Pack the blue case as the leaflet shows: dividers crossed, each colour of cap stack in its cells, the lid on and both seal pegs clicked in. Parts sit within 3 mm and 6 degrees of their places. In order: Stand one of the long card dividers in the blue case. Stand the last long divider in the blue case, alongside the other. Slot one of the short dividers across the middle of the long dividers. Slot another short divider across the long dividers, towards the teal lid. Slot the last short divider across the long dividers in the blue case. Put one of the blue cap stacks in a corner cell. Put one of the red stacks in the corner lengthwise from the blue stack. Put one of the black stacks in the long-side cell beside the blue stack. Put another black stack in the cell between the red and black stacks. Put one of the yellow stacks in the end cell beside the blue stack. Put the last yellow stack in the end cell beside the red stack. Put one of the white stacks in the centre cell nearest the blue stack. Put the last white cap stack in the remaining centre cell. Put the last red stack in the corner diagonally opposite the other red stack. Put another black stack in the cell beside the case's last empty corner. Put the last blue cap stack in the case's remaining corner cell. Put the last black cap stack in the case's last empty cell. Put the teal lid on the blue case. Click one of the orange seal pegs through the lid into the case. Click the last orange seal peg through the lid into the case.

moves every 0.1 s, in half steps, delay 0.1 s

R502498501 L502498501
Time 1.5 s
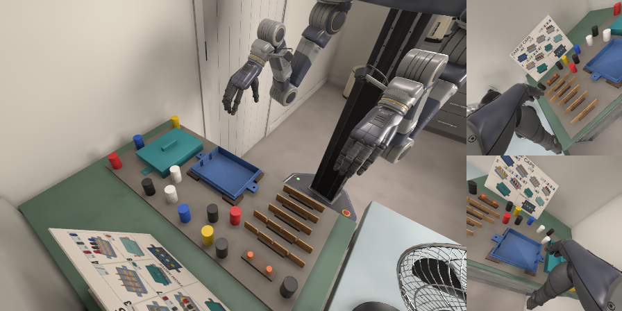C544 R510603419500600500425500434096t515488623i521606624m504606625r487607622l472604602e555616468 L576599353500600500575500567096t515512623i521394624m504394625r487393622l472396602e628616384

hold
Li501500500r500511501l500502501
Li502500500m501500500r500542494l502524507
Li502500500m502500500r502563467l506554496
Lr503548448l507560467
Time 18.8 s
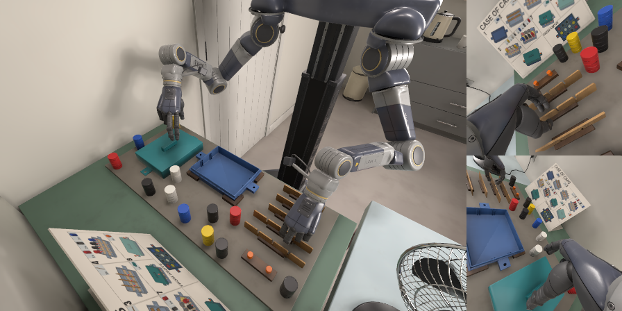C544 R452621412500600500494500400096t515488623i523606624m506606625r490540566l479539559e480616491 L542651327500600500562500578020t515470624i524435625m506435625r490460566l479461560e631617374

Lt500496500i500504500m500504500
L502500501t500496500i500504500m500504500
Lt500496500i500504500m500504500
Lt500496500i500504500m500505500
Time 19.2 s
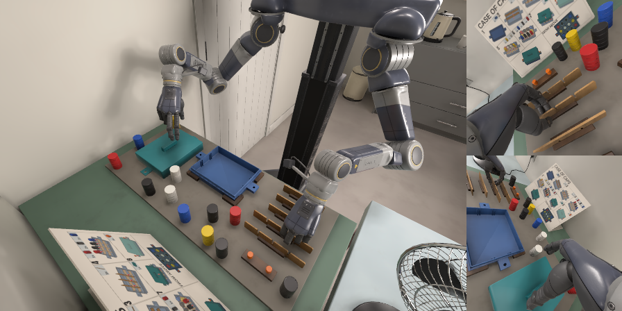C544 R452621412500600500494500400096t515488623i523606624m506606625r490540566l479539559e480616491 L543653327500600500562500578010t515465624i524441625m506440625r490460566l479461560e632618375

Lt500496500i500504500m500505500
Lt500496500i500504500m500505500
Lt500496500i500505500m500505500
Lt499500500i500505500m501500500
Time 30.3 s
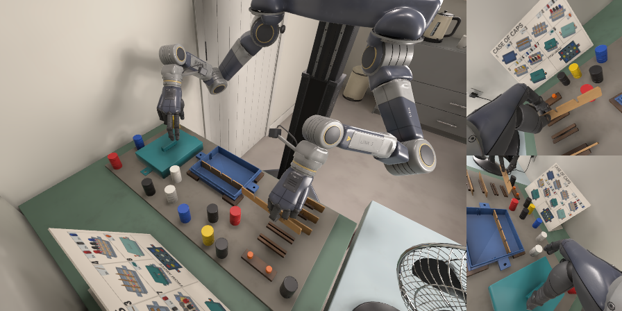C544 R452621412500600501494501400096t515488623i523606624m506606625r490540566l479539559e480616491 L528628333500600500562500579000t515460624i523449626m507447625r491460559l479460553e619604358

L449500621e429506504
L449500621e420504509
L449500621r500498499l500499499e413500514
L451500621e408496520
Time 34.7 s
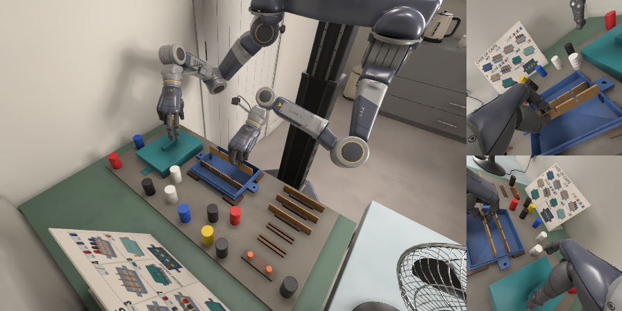C544 R452621412500600500494500400096t515488623i523606624m506606625r490540566l479539559e480616491 L503641390490599494558511580000t515460624i524448626m506447625r490457556l479461553e587612370

L502508500e502500500
L502510500500500500500
L502518501
L502526501
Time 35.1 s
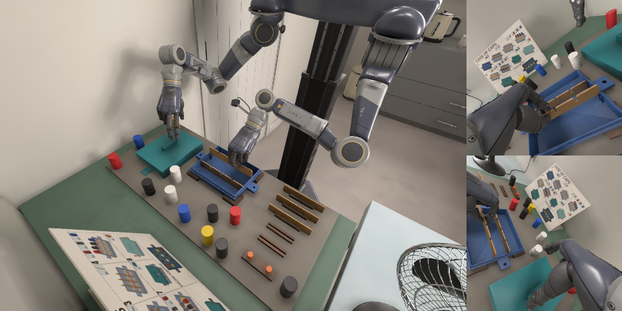C544 R452621412500600500494500400096t515488623i523606624m506606625r490540566l479539559e480616491 L503643390489599494558511581000t515460624i524448626m506447625r490457556l479461553e587612370

L502530501
L504530501
L504526501
L502520500
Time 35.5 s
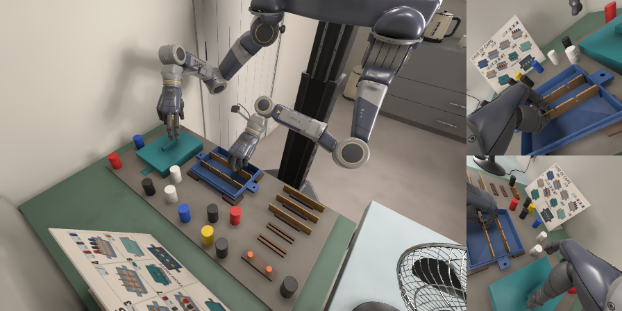C544 R452621412500600500494500400096t515488623i523606624m506606625r490540566l479539559e480616491 L503650390489599494558511581000t515460624i524448626m506447625r490457556l479461553e589614372

L502512500
hold
hold
hold
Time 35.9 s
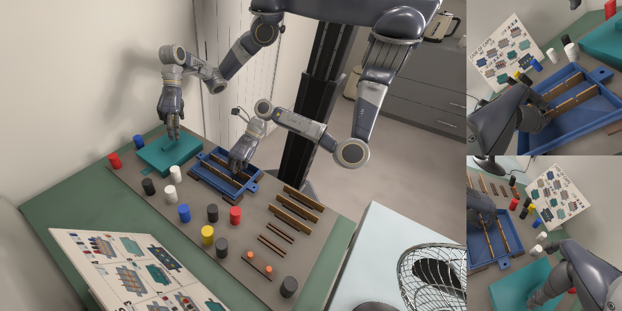C544 R452621412500600500494500400096t515488623i523606624m506606625r490540566l479539559e480616491 L503652390489599494558512581000t515460624i524448626m506447625r490457556l479461553e590615372

hold
Lt501491497i499505498m500505498l500501501
Lt500499500i500501500m500501500l500500501
Lt500502500i500499500m500499500l500499500
Lt500503500i500497500m500497500l500499499
Lt500503500i500496500m500496500
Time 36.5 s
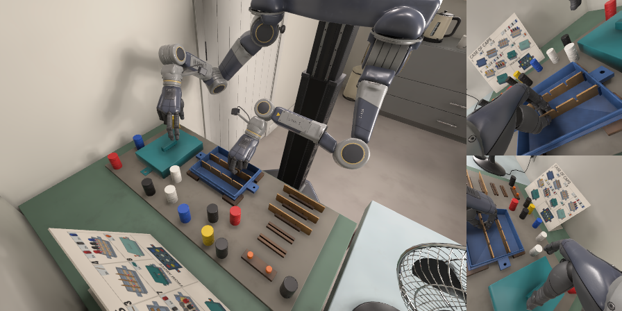C544 R452621412500600500494500400096t515488623i523606624m506606625r490540566l479539559e480616491 L503652390489599494558512581001t515463624i524447626m506446625r490457556l479460553e590615372

L502494501t500508500i499489500m500492500r500501502l500500501
L502476501t500512500i499486499m500487500r500503504l501501504
L506462499i500488499r500501505l501501503e491486488
L524464482r500501503e514488480
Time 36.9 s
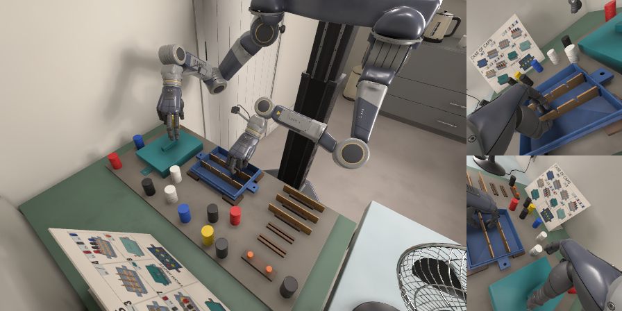C544 R452621412500600500494500400096t515488623i523606624m506606625r490540566l479539559e480616491 L503649390489599494558511581023t514472624i523434625m506435625r490459559l479461555e590615372

L549476464501500498500i500498500r500501506l500500502
L573486446503502495500
L591492431504504493500r500500504e606500477
L598496427504504493500l500500502e616490479
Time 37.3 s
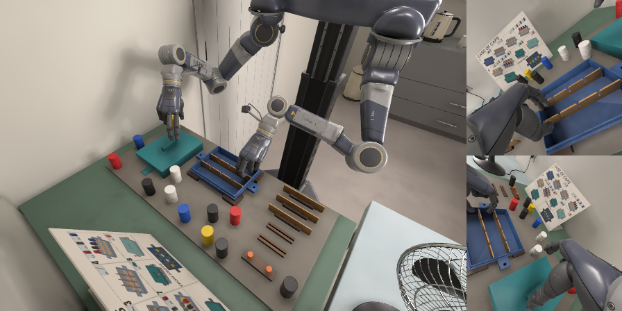C544 R451621412500600500494500400096t515488623i523606624m506606625r490540566l479539559e480616491 L515645381491600495559509580030t514476624i523431625m506431625r490460565l479461558e599614368

L597498426503502493500e620484486
L597498426503502493500e620476496
L597498426503502493500e620468502
L596502428503502493500e611462509
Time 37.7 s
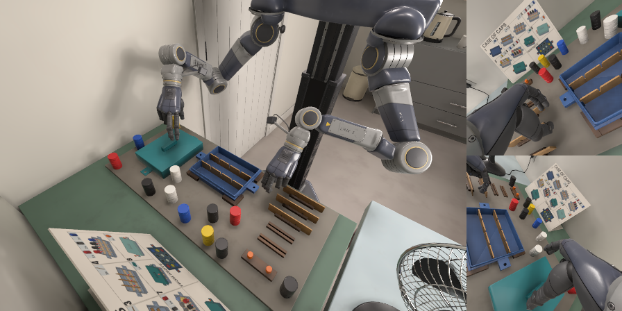C544 R452621412500600500494500400096t515488623i523606624m506606625r490540566l479539559e481616491 L536644364496600498561504579030t514476624i523431625m506431625r490460566l478461559e626611365

L589504434503502493500e598460514
L566506449503500495500e569468514
L542510468e542480511
L519508485e518492506
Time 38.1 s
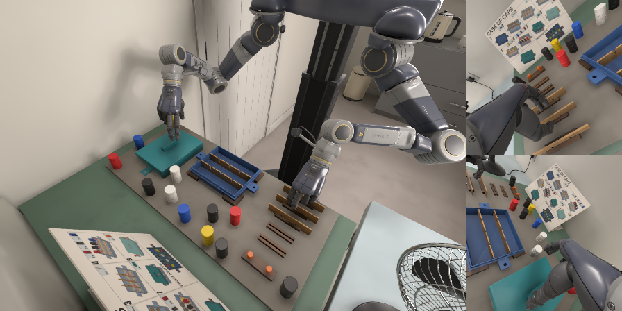C544 R452621412500600500494500400096t515488623i523606624m506606625r490540566l479539559e481616491 L552646352500600500562501579030t514476624i523431625m506431625r490460566l478461559e647603368

hold
L500498502
hold
hold
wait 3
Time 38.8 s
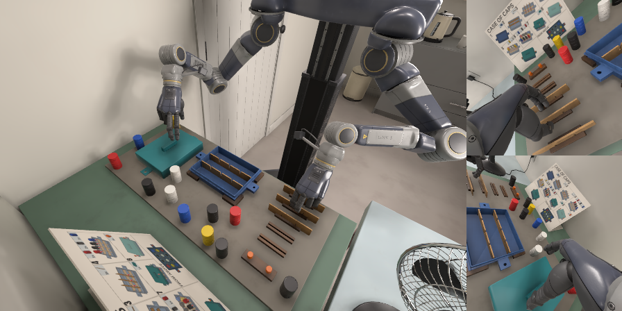C544 R452621412500600500494500400096t515488623i523606624m506606625r490540566l479539559e481616491 L554646351500600500562500579030t514476624i523431625m506431625r490460566l478461559e649602369

L499500502
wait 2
L502498501
L502500501t501497500i500503500m501504500
L502512501t501496500i500504500
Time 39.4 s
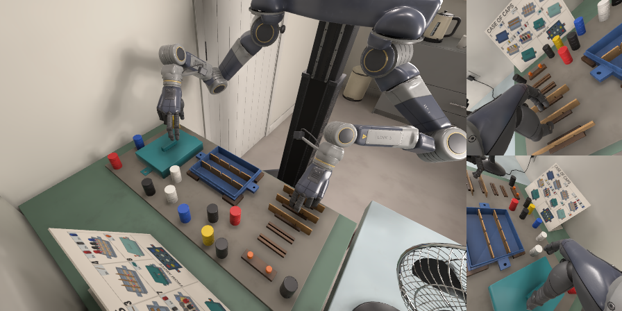C544 R452621412500600500494500400096t515488623i523606624m506606625r490540566l479539559e481616491 L553646351500600500562500579030t514476624i523431625m506431625r490460566l478461559e649602369

L500524502t500496500i500504500m500505500
L500528502502502500500t500496500i500504500m500505500
L500526502i500504500m500505500
L500514502500500500500t500497500i500504500m500505500
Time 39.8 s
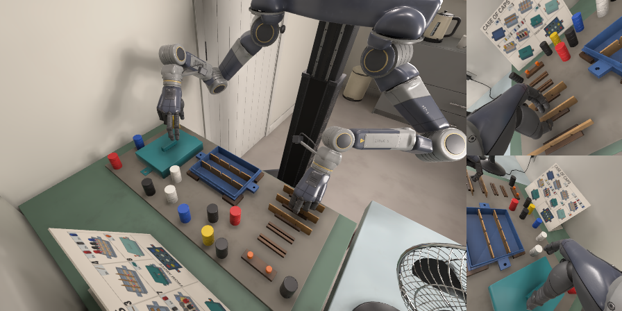C544 R452621412500600500494500400096t515488623i523606624m506606625r490540566l479539559e481616491 L553651351500600500562500578019t515471624i523436625m506438625r490460566l478461559e649603370

L500504502t500497500i500504500m500505500
Lt500496500i500504500m500505500
Lt500496500i500505500m500505500
Lt500496500i500505500m500505500
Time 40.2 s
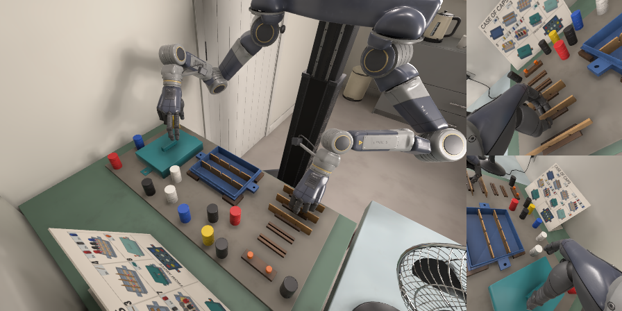C544 R452621412500600500494500400096t515488623i523606624m506606625r490540566l479539559e481616491 L553653351500600500562500578009t515467624i523441625m506444625r490460566l478461559e649604371

Lt500496500i500505500m500505500
Lt500496500i500505500m500500499
Lt500496500i500504500m500499499
Lt500498499i500502499m499504498
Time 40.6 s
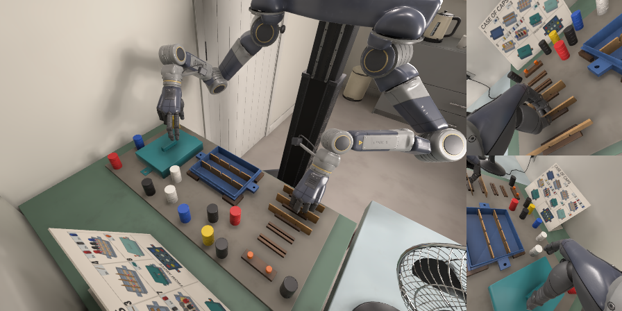C544 R452621412500600501494500400096t515488623i523606624m506606625r490540566l479539559e481616491 L553653351500600500562500578001t515463624i524447626m507446625r490460566l478461559e649604371

L502496501t501491497i499505498m499508498r500500498l501499498
L502480501t502484494i498509496m499510496r500500497
L499456504500502500500t502482493i497510496m499511495l501499497
L483434514500514500500t502481492r500500497
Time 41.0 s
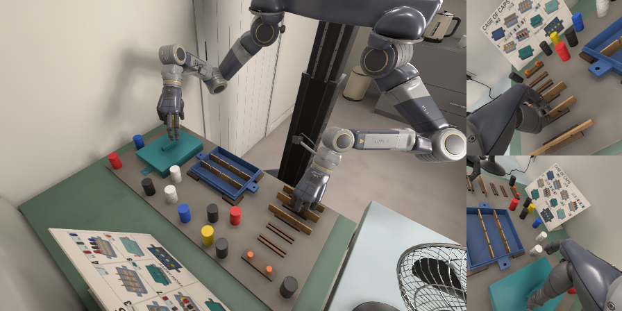C544 R452621412500600501494500400096t515488623i523606624m506606625r490540566l479539559e481616491 L553650351500600500562500578000t515461624i524448625m506448625r490459564l479460558e649604370

L463426525500530500500r500500497l500500498e472464449
L441448539500544500500t502482493i498510496l500500498e458462444
L427478548500556500500r500500497l500500498
L422494551500560500500
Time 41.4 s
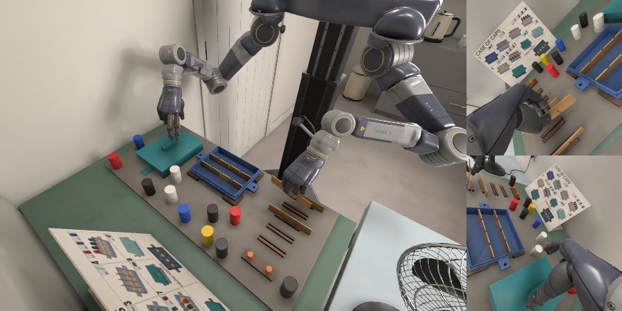C544 R452621412500600500494500400096t515488623i523606624m506606625r490540566l479539559e480616491 L543638357501600500580499560000t515461624i523447625m506449625r491460561l479460555e643597361

L422498553500562502500r499499497l500499498
L422498553500562502500
L422500551500560502500e424468465
L422500551500560502500t501482493r500499498l500499498
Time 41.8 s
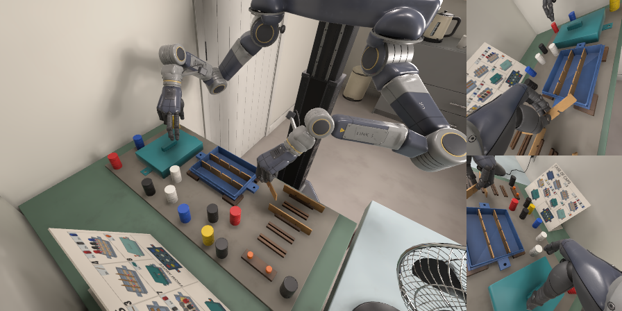C544 R452621412500600501494500400096t515488623i523606624m506606625r490540566l479539559e480616491 L526637369501600500599499517000t515461624i523448625m506449625r490459558l478459552e629592353

L422500551500562502500
L422500551500562502500
L424500551500560502500
L426502551500558502500
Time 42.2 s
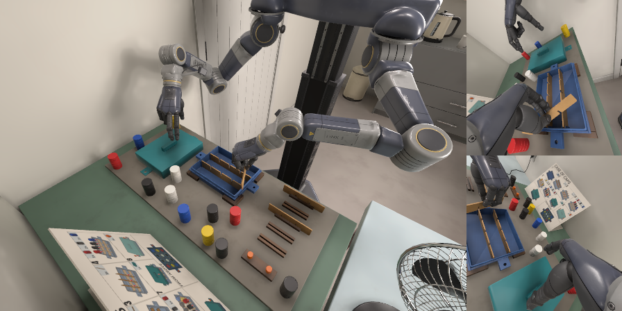C544 R452621412500600501494501400096t515488623i523606624m506606625r490540566l479539559e480616491 L509637380501600500596499471000t515461624i523448625m506449625r490458556l478458551e610586348

L433502547500554502500
L453506534500540502500
L472512521500524502500e456502515
L488508509500510502500
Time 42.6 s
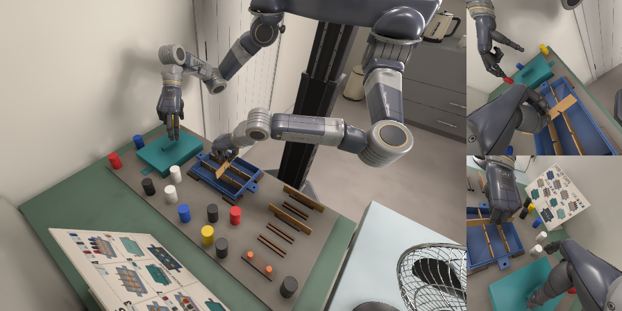C544 R451621412500600500494500400096t515488623i523606624m506606625r490540566l479539559e480616491 L496638389501600500580500440000t515461624i523448625m506449626r490458556l478458551e591586351

hold
hold
L504500499500500500500
hold
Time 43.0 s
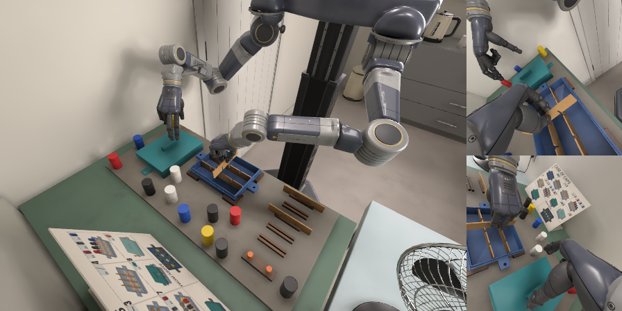C544 R452621412500600500494500400096t515488623i523606624m506606625r490540566l479539559e481616491 L495639389500600501578500438000t515461624i523448625m506449626r490458556l478458551e588586352

hold
L502498501t501483493m500511494r500499500
hold
hold
Lm497509495
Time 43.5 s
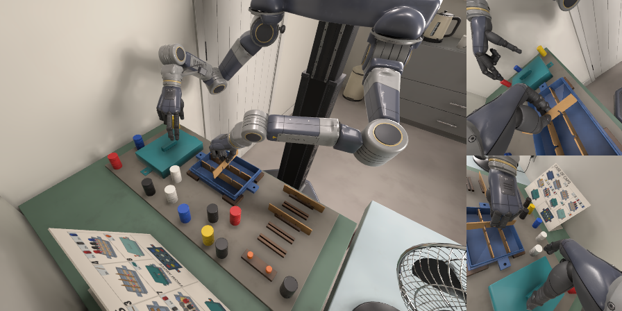C544 R452621412500600500494500400096t515488623i523606624m506606625r490540566l479539559e481616491 L494639389500600501578500438000t516461624i523448625m509449625r490457556l478458551e588586352

L504498499
hold
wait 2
Lm497510495l501501502
hold
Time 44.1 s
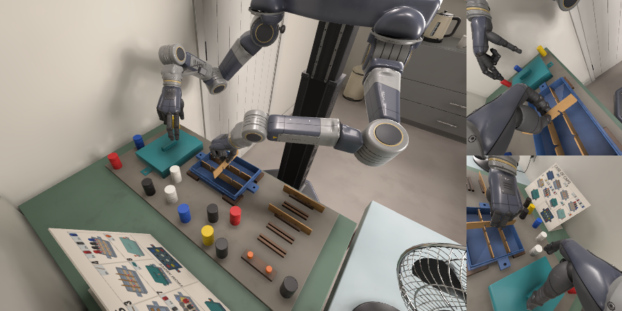C544 R452621412500600500494500400096t515488623i523606624m506606625r490540566l479539559e481616491 L495639389500600501578500438000t516461624i523448625m508449625r490457556l478458551e588586352

Ll501501502
Ll501501501
Ll501502501
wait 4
L502502501502506508500
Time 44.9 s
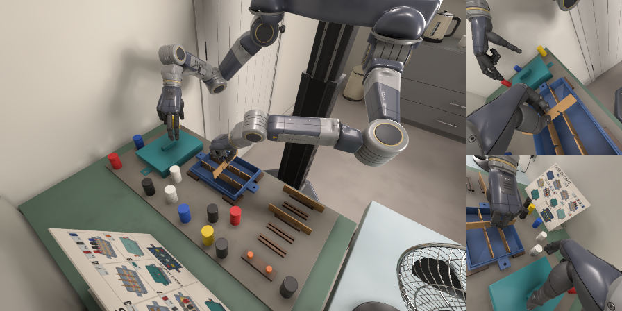C544 R452621412500600500494500400096t515488623i523606624m506606625r490540566l479539559e481616491 L495639389500600501578500438000t515461624i523448625m505449626r490457556l479461553e588586352

L502504501504510516500
L504506501504508516500
L504506499503506512500
L502512501
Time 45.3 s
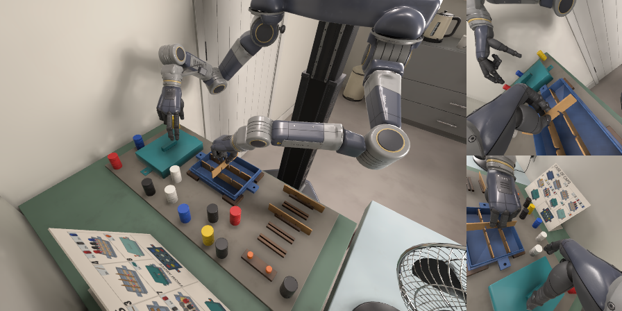C544 R452621412500600500494500400096t515488623i523606624m506606625r490540566l479539559e481616491 L494640389491600503574509434000t515461624i523448625m505449626r490457556l479461553e592590352

L502518501
L502524501
L502526500
L502530500
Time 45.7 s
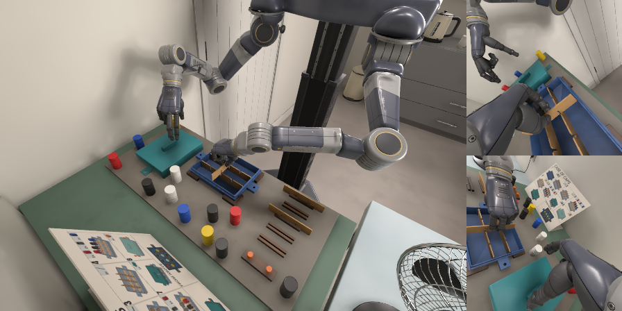C544 R452621412500600500494500400096t515488623i523606624m506606625r490540566l479539559e481616491 L494645389490599504574510433000t515461624i523448625m505449626r490457556l479461553e593593354

L502530501
L502526501e499508504
L502520501
L502510500
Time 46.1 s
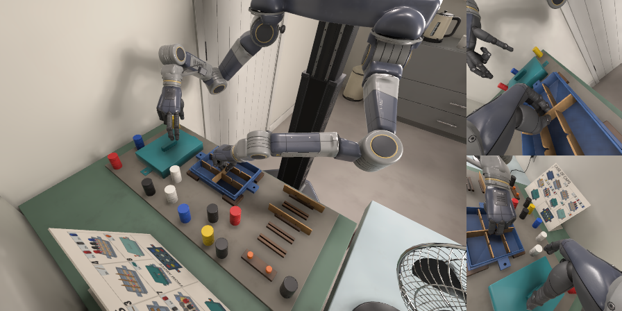C544 R452621412500600500494500400096t515488623i523606624m506606625r490540566l479539559e481616491 L494651389490599504574510433000t515461624i523448625m505449626r490457556l479461553e593596355

hold
hold
hold
hold
Lt501491497i499505498m500505498
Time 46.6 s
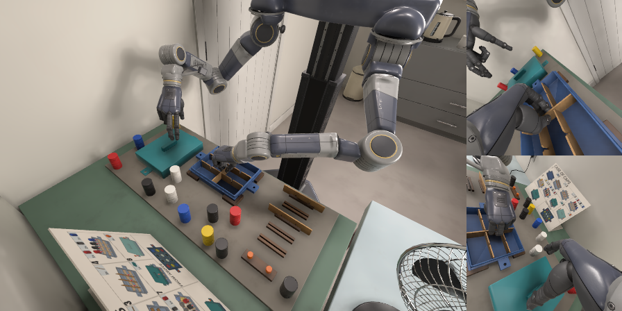C544 R452621412500600500494500400096t515488623i523606624m506606625r490540566l479539559e480616491 L494652389490599504574510433000t515461624i523448625m505449626r490457556l479461553e593597356

L502504501t499500500i500501500m500501500
L502502501t500501500i500498500m500499500
Lt500502500i500497500m500497500
L504500499t500503500i500496500m500496500
